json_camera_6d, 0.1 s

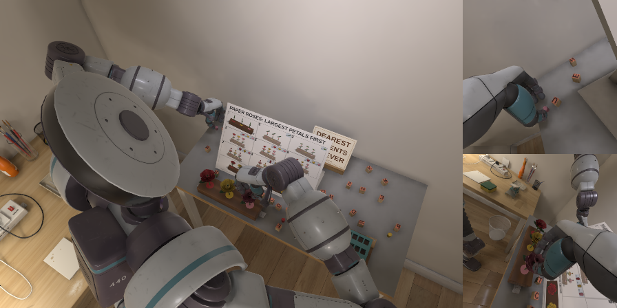R 65 135 1184, 5 54 84, -78 -50 38, 22, tips 21 37 153, 33 80 154, 9 78 154. L -73 -145 1500, 8 56 82, -49 74 -46, 27, tips 22 -35 153, 34 -82 155, 9 -82 154. Base. Camera 1200, -8 -56 -82
{"right": {"position": [0.065, 0.135, 1.184], "rotation": [-0.628, 0.670, -0.396, -0.776, -0.505, 0.377], "gripper": 0.022, "thumb": [0.021, 0.037, 0.153], "index": [0.033, 0.080, 0.154], "middle": [0.009, 0.078, 0.154]}, "left": {"position": [-0.073, -0.145, 1.500], "rotation": [0.868, 0.369, -0.333, -0.492, 0.739, -0.461], "gripper": 0.027, "thumb": [0.022, -0.035, 0.153], "index": [0.034, -0.082, 0.155], "middle": [0.009, -0.082, 0.154]}, "base": [0.000, 0.000, 0.000]}

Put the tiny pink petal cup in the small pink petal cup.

{"right": {"position": [0.065, 0.137, 1.187], "rotation": [-0.628, 0.670, -0.396, -0.776, -0.505, 0.377], "gripper": 0.020, "thumb": [0.021, 0.037, 0.153], "index": [0.033, 0.079, 0.154], "middle": [0.009, 0.077, 0.155]}, "left": {"position": [-0.073, -0.145, 1.500], "rotation": [0.868, 0.369, -0.333, -0.492, 0.739, -0.461], "gripper": 0.027, "thumb": [0.022, -0.035, 0.153], "index": [0.034, -0.083, 0.155], "middle": [0.009, -0.082, 0.154]}, "base": [0.000, 0.000, 0.000]}
